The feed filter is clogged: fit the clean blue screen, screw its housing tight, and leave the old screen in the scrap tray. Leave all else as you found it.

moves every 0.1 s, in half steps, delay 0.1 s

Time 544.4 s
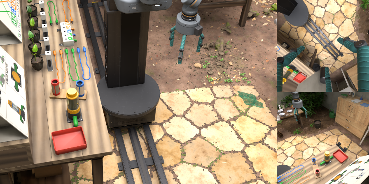C545 R562796614500600499597500523128e540702665

hold
B503500500
B512500500
B524500500
B537500500
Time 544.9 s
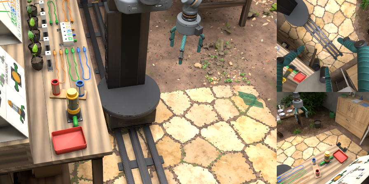C545 R563795612500600499597500523128e541702663

B547499500
B555499499
B561500499
B565500499
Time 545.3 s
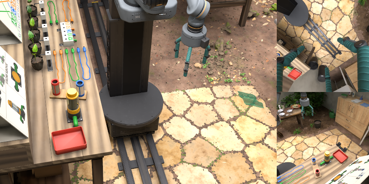C545 R568796591500600499597500523128e545702645

B566500500
B564500500
B561499500
B555499500
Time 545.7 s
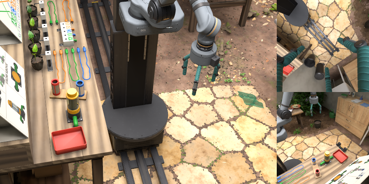C545 R574796563500600499597500523128e552702617

B548500500
B538500499
B527500499
B515500500
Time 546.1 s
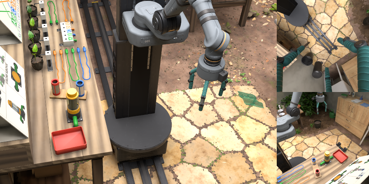C545 R579796544500600500597500523128e556702597

hold
hold
hold
hold
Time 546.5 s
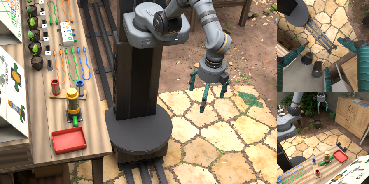C545 R579796543500600499597500523128e557702593

hold
hold
hold
R495500503500528500460
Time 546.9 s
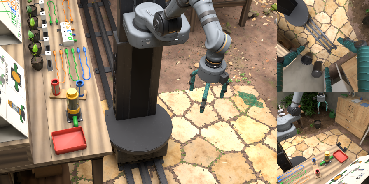C545 R579796543500600499597500523128e557702593

R486502504501556502460
R472504506501570502460
R460506510500574500460
R447508514500576500460
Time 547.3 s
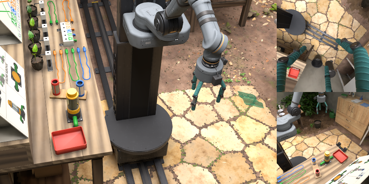C545 R574797544500600500597500475109e556701595

R436508519500578500460
R426510521500578500466
R418512523501578502500
R407512523501578502500
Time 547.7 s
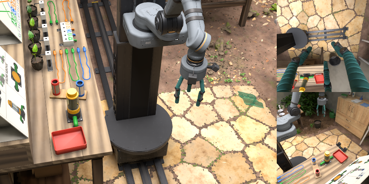C545 R558799548501600500567500426073e549699599

R402514526501576502500
R394516529501576502500
R388516530501578502500
R384516530501578502500
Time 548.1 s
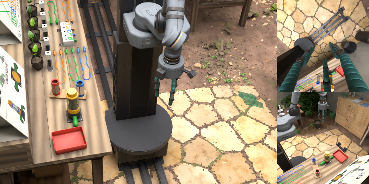C545 R536803554501600500515500401066e540697602

R382518531501576502500
R378518532501576502500
R376518533501576502500
R376518533501578502500
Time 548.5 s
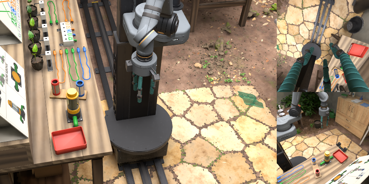C545 R510807560501600500459500409066e528697602

R378518532502578504500
R380518531502576504500
R382518531501576502500
R384518530501578502500
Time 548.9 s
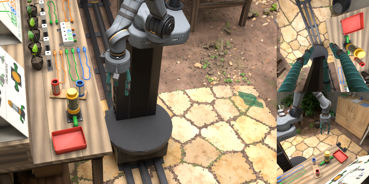C545 R484811567501600500415501447066e512699600

R387518528501576502500
R395516527501576502500
R404514525501576502500
R410514524502578504500
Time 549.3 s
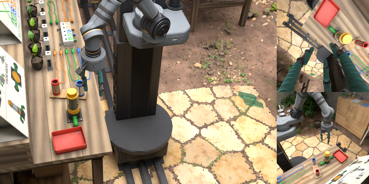C545 R461814573501600500400501502066e496703600

R417514521502578504500
R429510518499576503500
R439508515499576503500
R451508514501578502500
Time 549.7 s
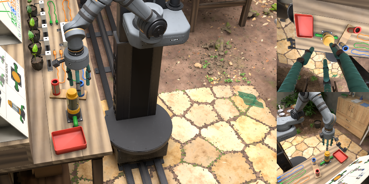C545 R447816577501600500414501550066e488707600

R463506511501576502500
R476504505501560502500
R487502501501540502500
R496500500501524502500
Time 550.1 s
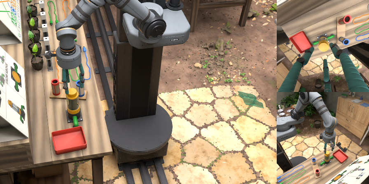C545 R439817578500600500450500587066e482711600

R500500500500512500500
hold
hold
R497512503500500500490
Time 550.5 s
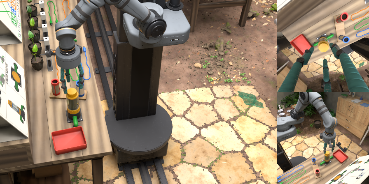C545 R439817578500600500455500590066e482711600

R497526508500502500500
R498540505
R499546503499502503500
R501538502
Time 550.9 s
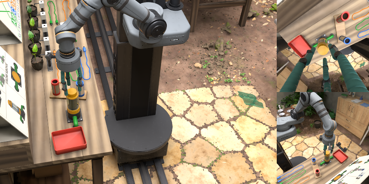C545 R438825580500600500457500590056e479714599

R503526501
R500512500500500500500
hold
hold
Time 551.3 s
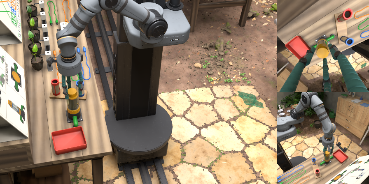C545 R439829580500600500457500590056e478716599

R500500500500500500460
R500500500500500500460
R500500500500500500460
R500500500500500500460
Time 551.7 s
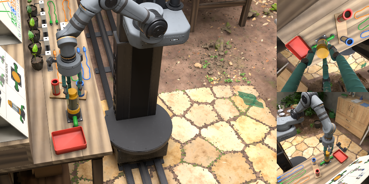C545 R439829580500600500457500590042e478716599

R500500500500500500460
R501500502500500500490
R501500502500500500490
R501500502500500500490
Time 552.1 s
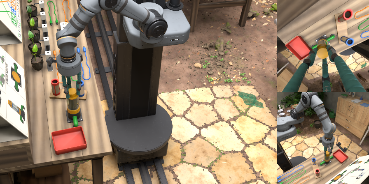C545 R439829579500600500457500590040e478716599

hold
hold
hold
hold
R501500502500486500500
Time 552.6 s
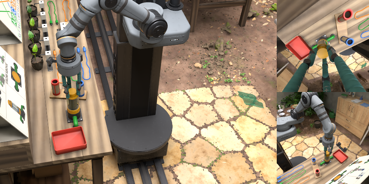C545 R439829579500600500457500590040e478716599

R501500502500468500500
R501498502500448500500
R501498502500428500500
R501498502500410500500
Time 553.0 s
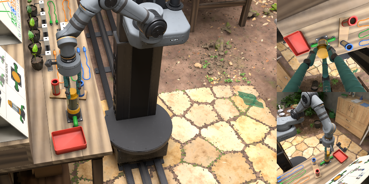C545 R439829579500600500429500570040e477715599

R501498502499396498500
R501498502499392498500
R501498502499390498500
R501498502499392498500
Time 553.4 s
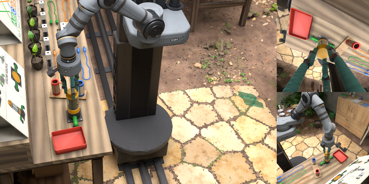C545 R439828579499600500400499499040e476714599

R501498502499392498500
R501498502499390498500
R501498502499390498500
R501498502499392498500
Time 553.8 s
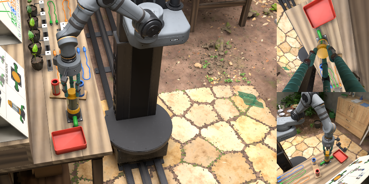C545 R439828579499600500425499434040e475713599

R501498502499392498500
R501498502501392497500
R501498502501392497500
R501498502501390497500
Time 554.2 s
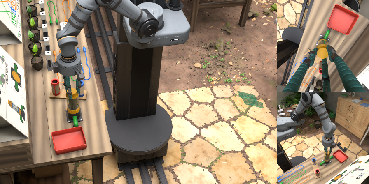C545 R439828579499600500495500400040e474711599

R501498502501390497500
R501498502501392497500
R501498502501392497500
R501498502501390497500
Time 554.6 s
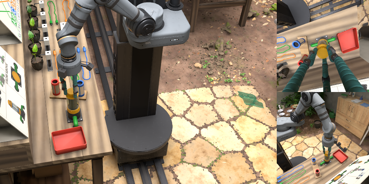C545 R439828579499600499569500428040e472710599

R501498502501390497500
R501498502501392497500
R501498502502392499500
R501498502502392499500
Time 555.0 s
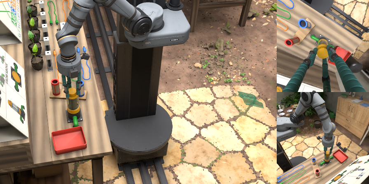C545 R439828579499600499599501511040e469709600

R501498502502392499500
R501498502502390499500
R501498502502390499500
R501498502502390499500
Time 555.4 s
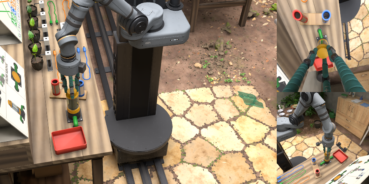C545 R439828579500600499569501573040e468708601

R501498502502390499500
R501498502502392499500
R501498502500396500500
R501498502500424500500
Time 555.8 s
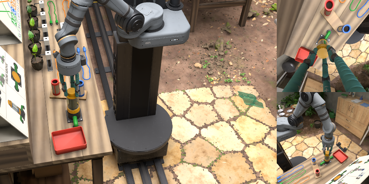C545 R439828579500600499495501600040e466708602

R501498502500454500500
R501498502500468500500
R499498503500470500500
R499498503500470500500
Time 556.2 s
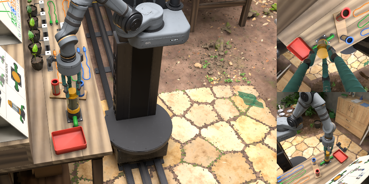C545 R439828579500600500460500591040e465707602

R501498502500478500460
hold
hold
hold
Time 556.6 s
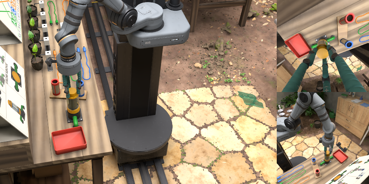C545 R439828579500600499448500585041e463707605

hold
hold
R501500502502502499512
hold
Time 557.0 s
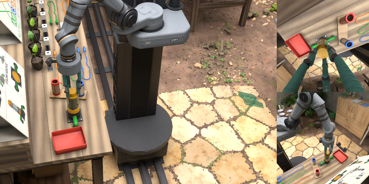C545 R439828579500600500448500586042e463707605

R500500500500500500500
hold
R500498500500510500500
R500498500500540500500
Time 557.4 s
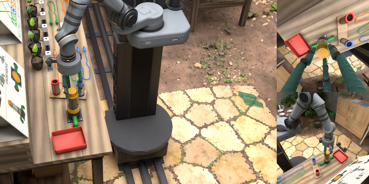C545 R439828580500600500451500587053e463707605

R499498498500572500500
R499500498501594502500
R500500500501606502500
R500500500500610500500
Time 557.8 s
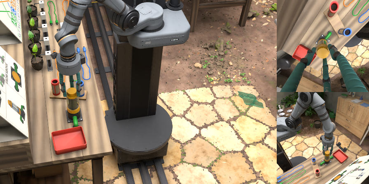C545 R439828580500600500502500600053e464707604

R500500500500612500500
R500500500503612501500
R502500499503610501500
R502500499500610500500
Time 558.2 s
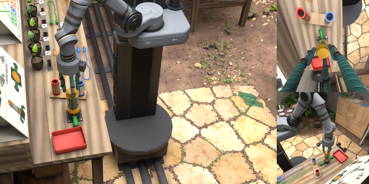C545 R439828579500600500582500558053e466707602

R500500500500610500500
R498500501501610502500
R500500500503610501500
R502500499500612500500
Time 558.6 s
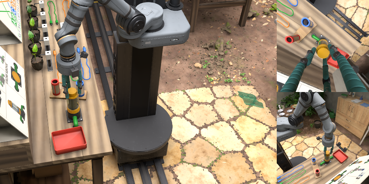C545 R439828580500600500599500490053e467708601

R500500500500612500500
R500500500501610502500
R500500500503610501500
R500500500501610502500
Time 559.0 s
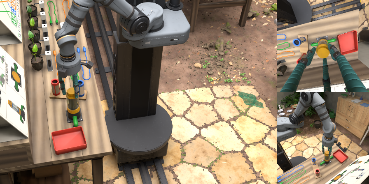C545 R439828580500600500560500420053e469708600

R500500500501610502500
R500500500500612500500
R500500500500612500500
R500500500501610502500
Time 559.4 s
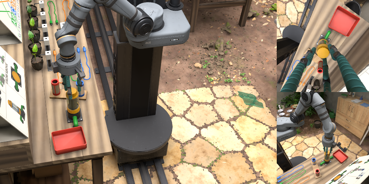C545 R439828580501600500471500404053e471710600

R499500498501610502500
R502500499502610499500
R500500500502610499500
R500502500501610502500
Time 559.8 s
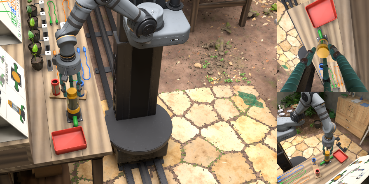C545 R439827580501600500415501447052e472711599

R500500500501610502500
R500500500501612502500
R498500501503612501500
R500500500502610499500
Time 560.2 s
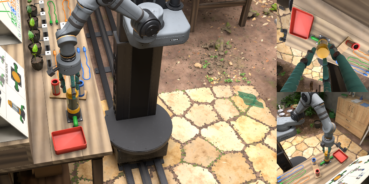C545 R439828580500600499404500527053e474712599

R500500500500606500500
R502502499501596502500
R502502499503576501500
R500502500502540499500
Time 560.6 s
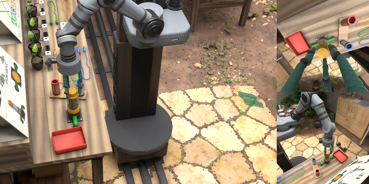C545 R439828579500600500452500588053e476714599

R498502501500512500500
hold
R500500500500500500460
R502500499500500500460
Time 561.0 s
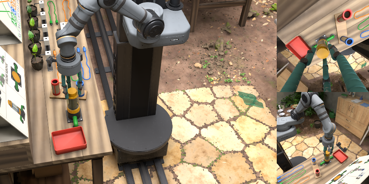C545 R439828580500600500457500590052e476714599

R499500498500500500460
R500500500500500500460
R500500500500500500490
R500500500500498500490
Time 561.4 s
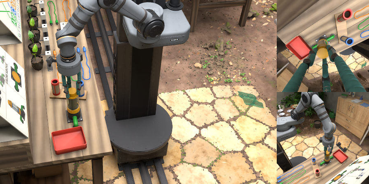C545 R439828579500600500458500591041e476714599

R500500500500498500490
hold
R500500500500490500500
R500500500500460500500
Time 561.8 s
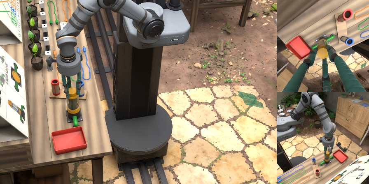C545 R439828579500600500456500590040e476714599

R500498500500430500500
R500498500500406500500
R500498500498394501500
R500498500497390499500e486488504
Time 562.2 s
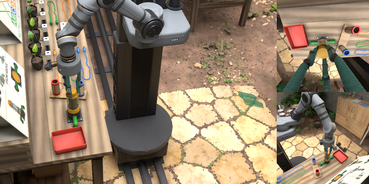C545 R439828579500600500415500553040e476713599

R500498500497390499500
R500498500499390498500
R500498500499390498500
R500498500499390498500
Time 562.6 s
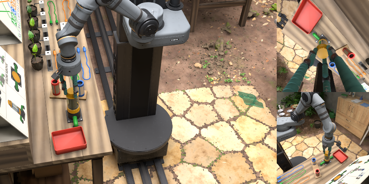C545 R439828579499600500404499474040e474711599

R500498500498390496500
R500498500498388496500
R500498500498388496500
R500498500500390496500
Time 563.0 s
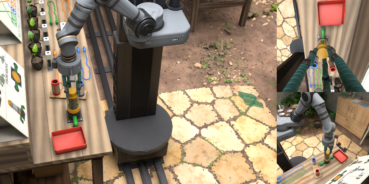C545 R439828579499600500454499411040e472710599

R500498500501390497500
R500498500501390497500
R500498500501390497500
R500498500501388497500
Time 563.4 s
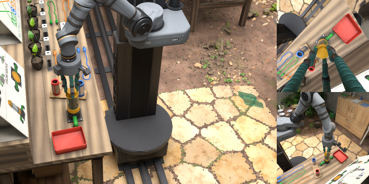C545 R439828579499600499533500406040e470709600

R500498500501388497500
R501498502501388497500
R501498502501390497500
R501498502502390499500
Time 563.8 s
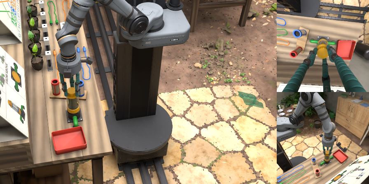C545 R439828579499600499596500471040e468708601

R501498502502390499500
R501498502502388499500
R501498502502388499500
R501498502502390499500
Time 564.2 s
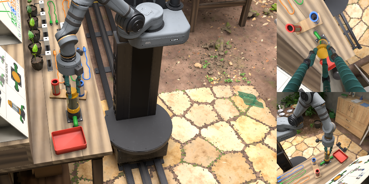C545 R439828579500600499586501551040e466707602

R501498502502390499500
R501496502502388499500
R501496502502390499500
R501494502502390499500
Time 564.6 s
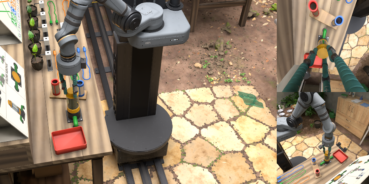C545 R439828579500600499522501598040e464707603

R499494503500392500500
R499492503500404500500
R499492503500424500500
R499492503500458500500
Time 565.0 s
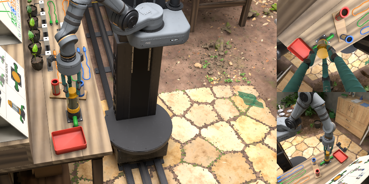C545 R439827579500600500453500589040e463707605

hold
hold
R499492503500502500513
hold
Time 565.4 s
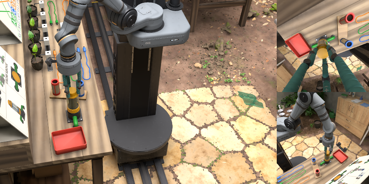C545 R439827579500600500448500585040e463707605

hold
hold
R501502497
R501502497500524500500
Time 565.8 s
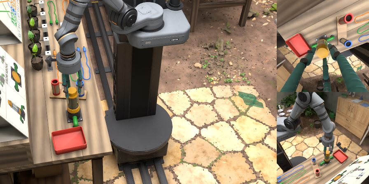C545 R438826580500600500449500586053e463706606

R500502500501556502500
R500502500503584501500
R500502500502602499500
R500500500500610500500
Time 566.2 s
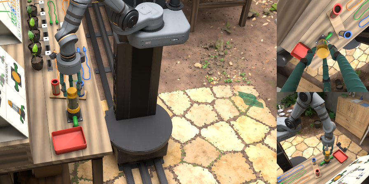C545 R439827579500600500492500600053e464707604

R500500500501610502500
R502500499501610502500
R502500499501612502500
R500500500500612500500
